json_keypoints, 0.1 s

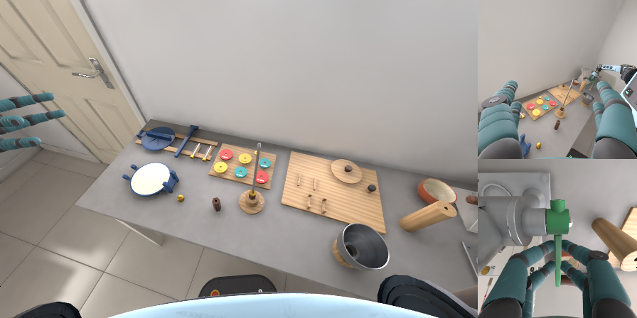R 218 -756 957, 21 -7 -98, 33 94 0, 3, tips 18 -9 131, 19 11 131, -19 10 131, -19 -9 131. L 412 346 1231, 34 -94 -7, -90 -35 26, 112, tips 19 66 131, 19 -66 131, -19 -66 131, -19 66 131. Base. Camera 126 -6 1446, 61 -4 -79, -7 -100 0
{"right": {"points": [193.7, -747.9, 1074.4, 214.6, -767.2, 957.3, 222.2, -745.5, 957.3], "thumb": [18.2, -8.6, 130.7], "index": [18.6, 10.5, 131.1], "middle": [-18.6, 10.3, 131.0], "ring": [-18.6, -8.9, 130.8]}, "left": {"points": [371.4, 458.2, 1239.8, 352.6, 322.9, 1248.3, 471.5, 368.4, 1214.4], "thumb": [18.5, 66.1, 131.0], "index": [18.6, -66.1, 131.0], "middle": [-18.6, -66.1, 131.0], "ring": [-18.6, 66.1, 131.0]}, "base": [0.0, 0.0, 0.000]}

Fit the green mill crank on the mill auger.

{"right": {"points": [213.0, -753.6, 1068.8, 215.7, -766.2, 949.1, 222.5, -747.4, 948.9], "thumb": [18.3, 15.5, 116.6], "index": [19.6, -28.3, 103.2], "middle": [-17.6, -27.7, 101.0], "ring": [-18.1, 27.0, 105.3]}, "left": {"points": [371.3, 458.6, 1239.8, 352.5, 323.2, 1248.2, 471.4, 368.7, 1214.4]}, "base": [-0.1, 0.0, 0.000]}
